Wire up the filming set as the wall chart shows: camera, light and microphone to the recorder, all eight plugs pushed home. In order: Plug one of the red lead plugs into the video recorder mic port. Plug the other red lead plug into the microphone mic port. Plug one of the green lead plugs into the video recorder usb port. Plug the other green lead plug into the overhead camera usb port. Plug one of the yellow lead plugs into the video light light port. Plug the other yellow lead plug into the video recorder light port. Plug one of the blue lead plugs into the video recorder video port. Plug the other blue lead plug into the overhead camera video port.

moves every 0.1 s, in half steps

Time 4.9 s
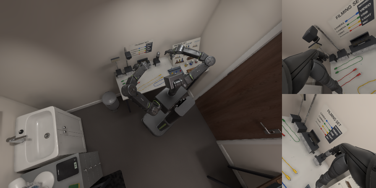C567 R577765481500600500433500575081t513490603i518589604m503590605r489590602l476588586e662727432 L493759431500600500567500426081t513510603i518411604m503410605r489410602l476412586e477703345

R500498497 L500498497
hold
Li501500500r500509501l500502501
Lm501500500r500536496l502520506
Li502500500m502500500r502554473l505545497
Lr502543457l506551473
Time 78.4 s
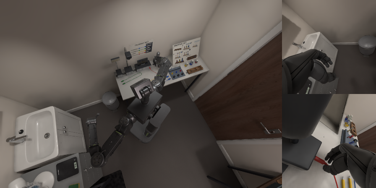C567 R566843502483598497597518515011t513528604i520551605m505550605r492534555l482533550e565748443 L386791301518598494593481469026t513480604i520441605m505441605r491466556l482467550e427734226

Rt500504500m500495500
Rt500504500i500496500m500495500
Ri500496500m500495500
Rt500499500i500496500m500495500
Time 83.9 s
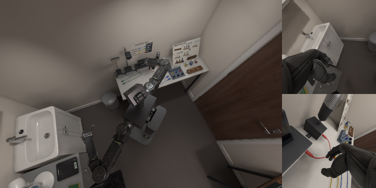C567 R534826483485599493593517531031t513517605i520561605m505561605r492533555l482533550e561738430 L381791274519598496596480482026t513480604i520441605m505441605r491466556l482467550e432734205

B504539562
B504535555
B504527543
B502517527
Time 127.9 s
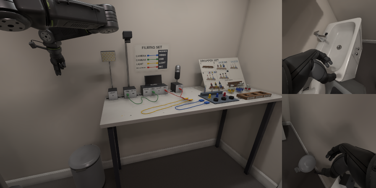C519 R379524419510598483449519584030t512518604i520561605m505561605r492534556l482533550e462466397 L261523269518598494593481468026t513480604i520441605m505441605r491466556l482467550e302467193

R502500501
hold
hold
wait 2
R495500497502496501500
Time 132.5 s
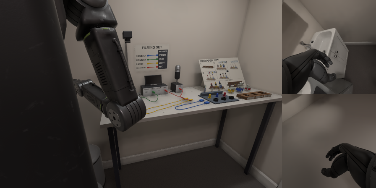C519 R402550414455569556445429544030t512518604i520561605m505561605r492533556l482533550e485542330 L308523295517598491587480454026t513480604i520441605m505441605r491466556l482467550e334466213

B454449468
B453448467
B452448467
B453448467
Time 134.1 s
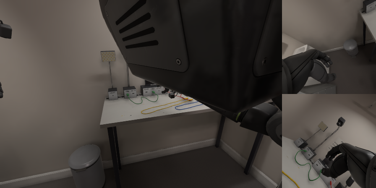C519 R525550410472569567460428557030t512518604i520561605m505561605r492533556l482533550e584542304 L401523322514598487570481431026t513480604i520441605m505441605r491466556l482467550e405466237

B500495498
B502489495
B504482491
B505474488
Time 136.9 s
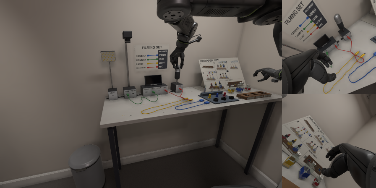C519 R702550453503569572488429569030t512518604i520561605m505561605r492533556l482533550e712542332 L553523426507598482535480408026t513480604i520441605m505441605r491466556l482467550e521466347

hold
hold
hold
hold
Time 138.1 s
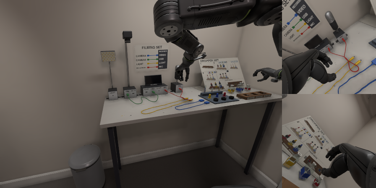C519 R702550453503569572488429569030t512518604i520561605m505561605r492533556l482533550e712542332 L566546435508599492538490408026t513480604i520441605m505441605r491466556l482467550e521475363

L566596530515496498500
L560588528514496500500
L553578524513496499500
L547570523512498500500
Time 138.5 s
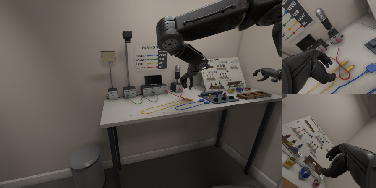C519 R702550453503569572488429569030t512518604i520561605m505561605r492533556l482533550e712542332 L576560440509600500540496408026t513480604i520441605m505441605r491466556l482467550e525485374

L540560518510498499500e527546543
L535550515508498498500e524536537
L524532510506498499500
hold
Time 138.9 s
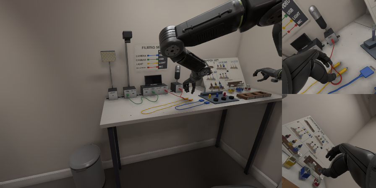C519 R702550453503569572488429569030t512518604i520561605m505561605r492533556l482533550e712542332 L581568443510599504540500409026t513480604i520441605m505441605r491466556l482467550e529492381

hold
hold
hold
L508516503t500498500i500502500m500502500
L515534507t500499500i499500500m500501500
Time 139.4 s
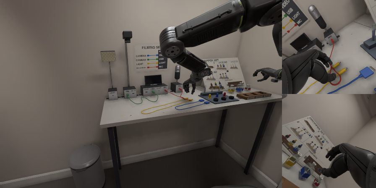C519 R702550453503569572488429569030t512518604i520561605m505561605r492533556l482533550e712542332 L581569443510599504541500409025t513479604i520442605m505442605r491466556l482467550e530493382

L518548509t500494499i499502499m500503499r500500499l501500499
L515552510t500497500i500503500m500503500r501500500l501500500
L511552505i500501500m500501500r500500499
L508546503t500501501i501499501m500500501r500500501
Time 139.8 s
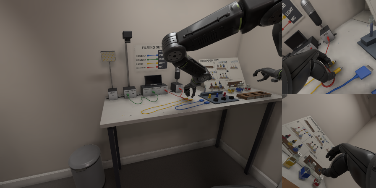C519 R702550453503569572488429569030t512518604i520561605m505561605r492533556l482533550e712542332 L583577445509599504541500409019t513476604i520444605m505445605r492466555l483467550e533498384

L504538498t500501500i500499500
L501530498t500495499i500503500m500503500r500500499l500500499
L501518498t500499500i500501500m500501500r500500499l500499500
Lt500495499i500502500m500502499l500500499
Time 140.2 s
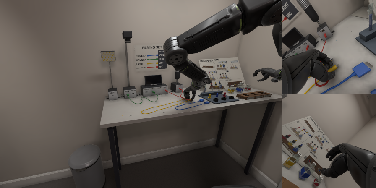C519 R702550453503569572488429569030t512518604i520561605m505561605r492533556l482533550e712542332 L584583445510599504541500409016t513474604i520445605m505446605r492466555l482467550e535501385

L501502498t500502501m500499500r500500501l500500501
hold
hold
hold
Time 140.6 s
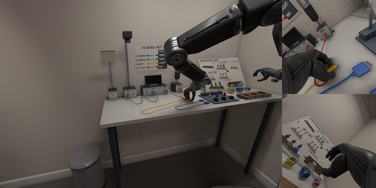C519 R702550453503569572488429569030t512518604i520561605m505561605r492533556l482533550e712542332 L584583445509599504541500409017t513475605i520446605m505446605r492466556l482467550e535501385

Lt500495500i500504500m500504501
Lt500494500
L501500498t500494500i500504500m500504500
L501502498t500495500i500504500m500505500
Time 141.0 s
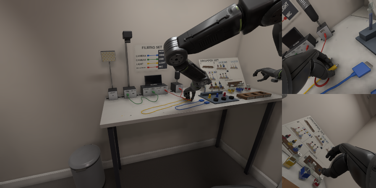C519 R702550453503569572488429569030t512518604i520561605m505561605r492533556l482533550e712542332 L584583445509599504541500409009t513471605i520449605m505449605r492466556l482467550e535501385

Lt500498500i500501500m500501500
Lt501490496i499503498m500504498r500500499l500500499
Lt502481492i499507497m500507496r500500497l500500498
Lt503477489i498510496m499510495l501500498
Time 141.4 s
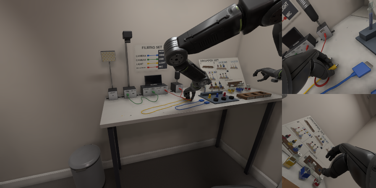C519 R702550453503569572488429569030t512518604i520561605m505561605r492533556l482533550e712542332 L584583445509599504541500409007t513469604i520450605m505450605r492466554l482467549e535501385

Lt502479490l501500498
Lt502480491i498511496r500500498l501500498
L501502498r500500498
Lr500500498l500500498
hold
L501504498r500500498l500500498
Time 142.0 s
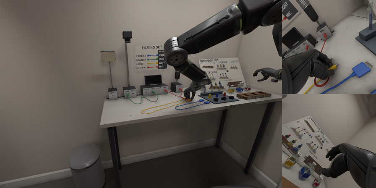C519 R702550453503569572488429569030t512518604i520561605m505561605r492533556l482533550e712542332 L584583445509599504541500409006t513468604i520450605m504450604r492466550l482467545e535501385

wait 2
L501500498r500499498l500499499
L499494497
L499486497
L501478498
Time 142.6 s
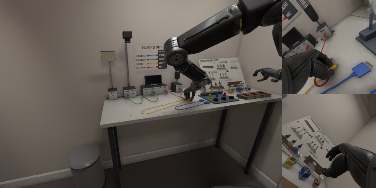C519 R702550453503569572488429569030t512518604i520561605m505561605r492533556l482533550e712542332 L584583445509599504541500409006t513468604i520450605m504450605r492466548l482466544e535501385

L502466497t501480492r499499499l500499499
L502454497e488476500
L503452483501498498500e485474493
L505462463503492495500
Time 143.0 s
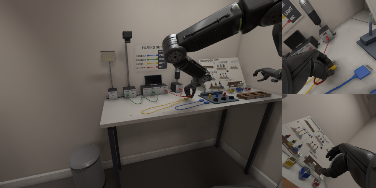C519 R702550453503569572488429569030t512518604i520561605m505561605r492533556l482533550e712542332 L584577445510599504541500409006t512468604i520450605m504450605r491465547l482465543e533498384

L511472434505484492500
L514476407507476488500
L511456400508474484500t503479490r500499499
L501424413509474482500
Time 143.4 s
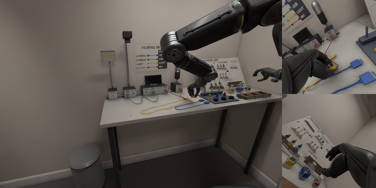C519 R702550453503569572488429569030t512518604i520561605m505561605r492533556l482533550e712542332 L585573435514599508549501413006t512468604i520450605m504450605r491465547l482465543e530496378

L468412435507470481500
L423426456505460482500
L382452470503448483500
L357476476501442484500
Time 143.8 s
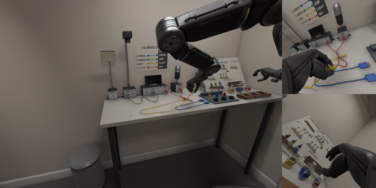C519 R702550453503569572488429569030t512518604i520561605m505561605r492533556l482533550e712542332 L576560424522596517567497426006t512468604i520450605m504449605r491464547l482465543e523485366

L347490480499438487500
L344494482496438491500
L344496482493436493500
L344496482487438494500
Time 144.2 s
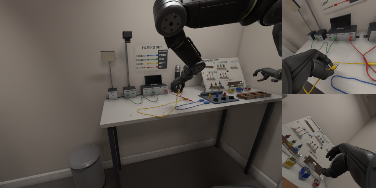C519 R702550453503569572488429569030t512518604i520561605m505561605r492533556l482533550e712542332 L551559421522595523588491453006t512468604i520450605m504449605r491464547l482465543e520473355

L348496482483440497500
L356496485479442499500
L366496487478446498500
L377496489475452498500
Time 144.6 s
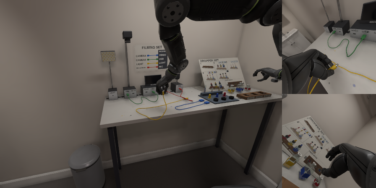C519 R702550453503569572488429569030t512518604i520561605m505561605r492533556l482533550e712542332 L530559419518596520597486481006t512468604i520450605m504449605r491464547l482465543e520467351

L389496489475458498500
L402496490475464498500
L415496492476468497500
L429496493479472496500
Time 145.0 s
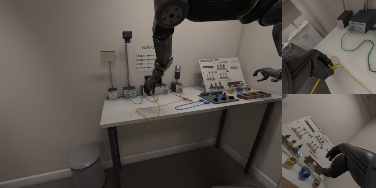C519 R702550453503569572488429569030t512518604i520561605m505561605r492533556l482533550e712542332 L510559416516598509598483509006t512468604i520450605m504449605r491464547l482465543e520468353

L449498494486480496500
L470498495492488497500
hold
hold
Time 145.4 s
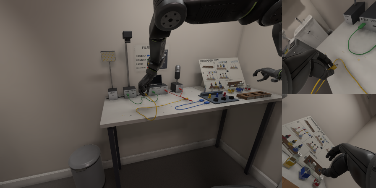C519 R702550453503569572488429569030t512518604i520561605m505561605r492533556l482533550e712542332 L503559416518598504597482519006t512468604i520450605m504449605r491464547l482465543e520470355

hold
hold
B501503500
B504511500
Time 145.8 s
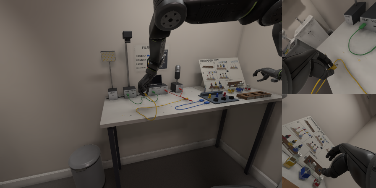C519 R701550453503569572488429569030t512518604i520561605m505561605r492533556l482533550e711542332 L502558416517598504597482519006t512468604i520450605m504449605r491464547l482465543e520470355

B508521500
B512532500
B515542500
B517549500
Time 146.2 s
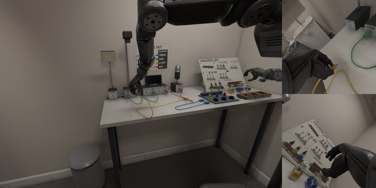C519 R686550459503569572488429569030t512518604i520561605m505561605r492533556l482533550e698542337 L487558421517598504597482519006t512468604i520450605m504449605r491464547l482465543e507470359

B519553500
B520555500
B520555500
B518552500
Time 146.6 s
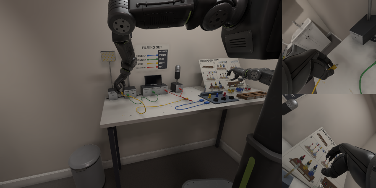C519 R664550466504569572488429569030t512518604i520561605m505561605r492533556l482533550e674542345 L465559429518598504597482519006t512468604i520450605m504449605r491464547l482465543e483470368

B516546500
B514538500
B511529500
B506518500
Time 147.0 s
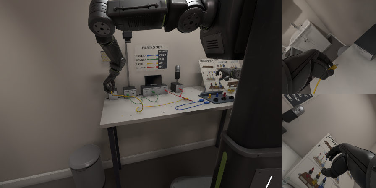C519 R645550472504569572487429569030t512518604i520561605m505561605r492533556l482533550e657542350 L447559435518598504596482519006t512468604i520450605m504449605r491464547l482465543e465470373

hold
hold
hold
hold
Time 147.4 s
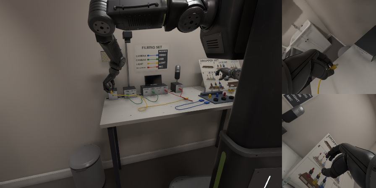C519 R646550472503569572488429569030t512518604i520561605m505561605r492533556l482533550e655542351 L447558435517598504597482519006t512468604i520450605m504449605r491464547l482465543e464470374

hold
hold
hold
hold
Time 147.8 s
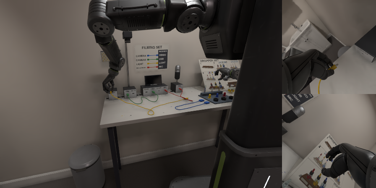C519 R645550472504569572488429569030t512518604i520561605m505561605r492533556l482533550e655542351 L446559435518598504597482519006t512468604i520450605m504449605r491464547l482465543e464470374

hold
hold
hold
L501502498
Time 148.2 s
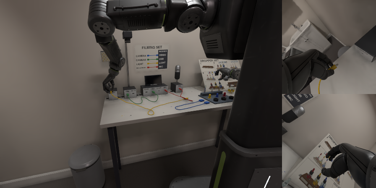C519 R645550472503569572488429569030t512518604i520561605m505561605r492533556l482533550e655542351 L446559435517598504597482519006t512468604i520450605m504449605r491464547l482465543e464470374

L502516497
L502532497
L500544496499500502500
L499544494
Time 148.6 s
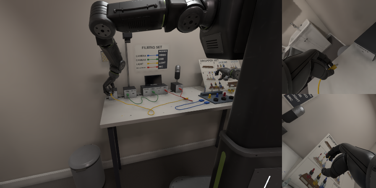C519 R645550472503569572488429569030t512518604i520561605m505561605r492533556l482533550e655542351 L446563435517598504597482519006t512468604i520450605m504449605r491464547l482465543e464472375

L500532496
hold
Lt502480492m500511495
L504500498
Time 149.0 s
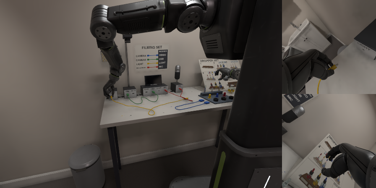C519 R645550472503569572488429569030t512518604i520561605m505561605r492533556l482533550e655542351 L446567434517599504597483519006t512468604i520450605m504450605r491464547l482465543e464474377

hold
hold
hold
L500508519504498500500
L498520541509496501500
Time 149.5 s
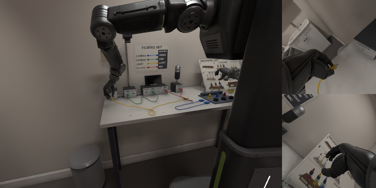C519 R645550472503569572488429569030t512518604i520561605m505561605r492533556l482533550e655542351 L446568435517598504597483519006t512468604i520450605m504450605r491464547l482465543e464474377

L494530562512496503500
L495534572514496504500
L493530571512496503500
L493522567
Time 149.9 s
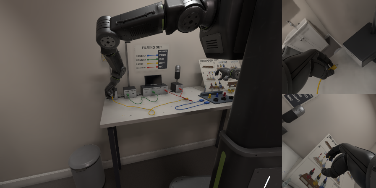C519 R645550472503569572488429569030t512518604i520561605m505561605r492533556l482533550e655542351 L445573446516598511596482520006t512468604i520450605m504450605r491464547l482465543e466482384

L494514555
L494508543
L496504528
hold
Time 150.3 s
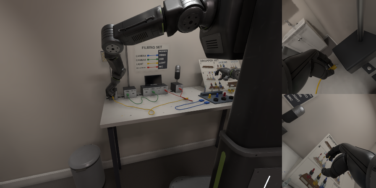C519 R645550472503569572488429569030t512518604i520561605m505561605r492533556l482533550e655542351 L443575454515598512596482521006t512468604i520450605m504450605r491464547l482465543e468487390

hold
hold
hold
L501498498502500501500
L501498498504500500500
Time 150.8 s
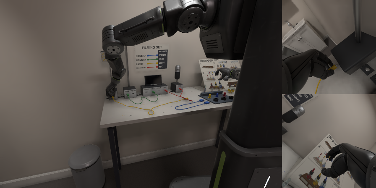C519 R645550472503569572488429569030t512518604i520561605m505561605r492533556l482533550e655542351 L443575455515598513596483521006t512468604i520450605m504450605r491464547l482465543e468487390

L500498500506500502500
L501498503
L500498504
L500498504
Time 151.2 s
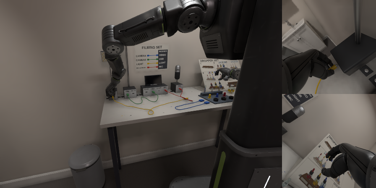C519 R645550472503569572488429569030t512518604i520561605m505561605r492533556l482533550e655542351 L443576455515598515596483520006t512468604i520450605m504450605r491464547l482465543e468487390

L501498506
L501498506
L501498506502498501500
hold
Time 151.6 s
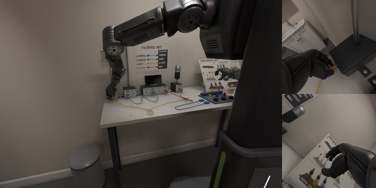C519 R645550472503569572488429569030t512518604i520561605m505561605r492533556l482533550e655542351 L443576456514598516596483521006t511468604i520450605m504449605r491464547l482465543e468488391

L500498504
hold
Lt504479491i499510497
hold
